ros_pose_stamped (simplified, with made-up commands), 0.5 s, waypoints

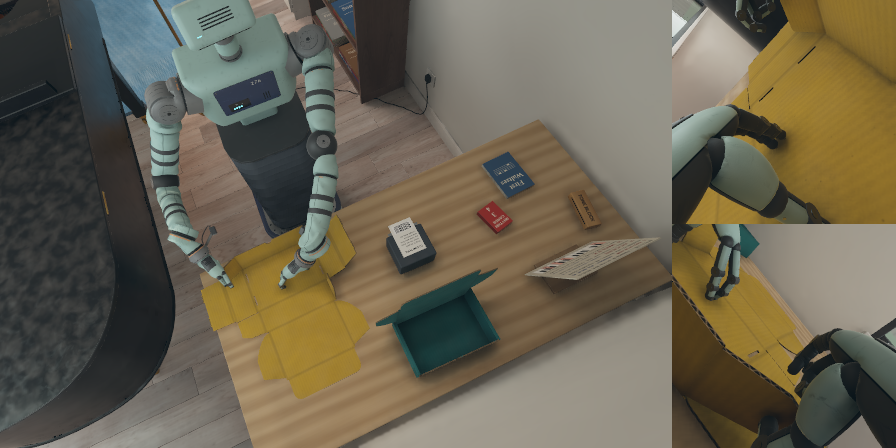R 543 -285 44, 32 11 -94, 89 30 34, 30, tips 13 10 91, 13 68 92, 5 37 62. L 603 -85 13, 2 -3 -100, -23 97 -3, 81, tips 13 8 104, 18 -86 105, 4 -86 105. Base. Camera 1027 40 1250, -40 5 -92, 36 93 -11
right_pose: {position: {x: 0.5428, y: -0.2847, z: 0.0438}, orientation: {x: 0.576, y: 0.799, z: 0.141, w: 0.100}}
right_gripper: {position: 0.0295}
right_thumb: {thumb_x: 0.0131, thumb_y: 0.0104, thumb_z: 0.0909}
right_index: {index_x: 0.0131, index_y: 0.0684, index_z: 0.0919}
right_middle: {middle_x: 0.0052, middle_y: 0.0366, middle_z: 0.0622}
left_pose: {position: {x: 0.6032, y: -0.0846, z: 0.0133}, orientation: {x: -0.116, y: 0.993, z: -0.017, w: 0.006}}
left_gripper: {position: 0.0806}
left_thumb: {thumb_x: 0.0131, thumb_y: 0.0083, thumb_z: 0.1040}
left_index: {index_x: 0.0183, index_y: -0.0864, index_z: 0.1051}
left_middle: {middle_x: 0.0042, middle_y: -0.0860, middle_z: 0.1055}
base: {forward: 0.0000, left: 0.0000, turn_left: 0.000}

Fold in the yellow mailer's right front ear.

right_pose: {position: {x: 0.5867, y: -0.2188, z: 0.0435}, orientation: {x: 0.577, y: 0.798, z: 0.141, w: 0.101}}
right_gripper: {position: 0.0292}
right_thumb: {thumb_x: 0.0131, thumb_y: 0.0109, thumb_z: 0.0914}
right_index: {index_x: 0.0131, index_y: 0.0686, index_z: 0.0919}
right_middle: {middle_x: 0.0051, middle_y: 0.0362, middle_z: 0.0614}
left_pose: {position: {x: 0.6007, y: -0.0824, z: 0.0017}, orientation: {x: -0.117, y: 0.993, z: -0.001, w: 0.001}}
left_gripper: {position: 0.0788}
left_thumb: {thumb_x: 0.0120, thumb_y: 0.0032, thumb_z: 0.1055}
left_middle: {middle_x: 0.0012, middle_y: -0.0900, middle_z: 0.1067}
